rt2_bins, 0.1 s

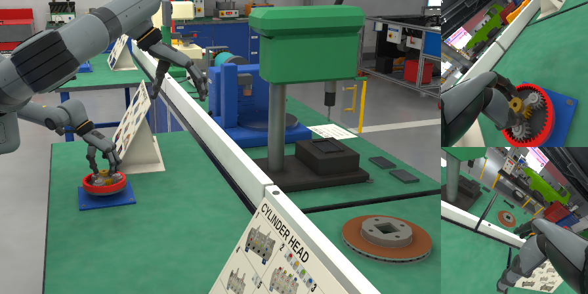R 481 -296 1256, 0 0 -100, 87 -50 0, 96, tips 17 -13 122, 29 106 123, 6 107 125, -18 107 121. L 409 139 914, 0 -2 -100, -72 70 -1, 38, tips 16 -20 123, 26 -75 125, 6 -73 124, -13 -41 61. Base. Camera -58 -1396 1559, 48 81 -34, 86 -52 -1

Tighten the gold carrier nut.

0 128 128 128 128 128 128 0 128 128 128 128 128 128 128 128 128 128 128 128 128 129 128 128 129 170 159 128 126 128 128 130 128 128 130 128 128 128 129 128 128 128
